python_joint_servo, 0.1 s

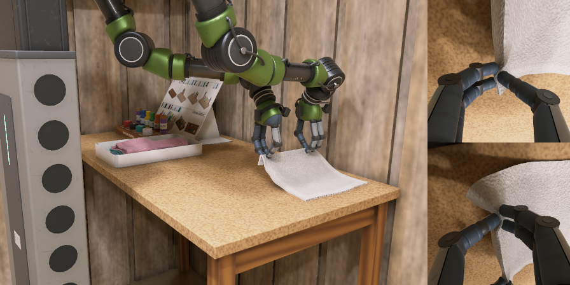R joints 8 22 64 39 -85 87, 607 -227 878, 3 -3 -100, -14 -99 3, 0, tips 0 -7 142, 12 9 145, -12 10 145. L joints -44 21 64 35 -63 114, 449 -204 878, 3 -1 -100, -15 -99 0, 0, tips 0 7 141, 12 -9 145, -12 -9 144. Torso joints 759. Base. Camera -393 -953 1167, 63 74 -22, 76 -65 1
right.servo_j([0.132, 0.377, 1.122, 0.673, -1.476, 1.511])
right.gripper.move(0.000)
right.move_thumb(0.000, -0.007, 0.142)
right.move_index(0.012, 0.009, 0.145)
right.move_middle(-0.012, 0.010, 0.145)
left.servo_j([-0.761, 0.372, 1.122, 0.611, -1.105, 1.995])
left.gripper.move(0.000)
left.move_thumb(0.000, 0.007, 0.141)
left.move_index(0.012, -0.009, 0.145)
left.move_middle(-0.012, -0.009, 0.144)
torso.move(0.759)
base.move(0.000, 0.000, 0.000)

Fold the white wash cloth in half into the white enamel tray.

right.servo_j([0.131, 0.373, 1.133, 0.672, -1.481, 1.516])
right.move_thumb(0.000, 0.010, 0.133)
right.move_index(0.012, -0.006, 0.138)
right.move_middle(-0.012, -0.006, 0.137)
left.servo_j([-0.761, 0.373, 1.128, 0.610, -1.111, 1.999])
left.move_thumb(0.000, -0.009, 0.133)
left.move_index(0.012, 0.006, 0.138)
left.move_middle(-0.012, 0.006, 0.137)
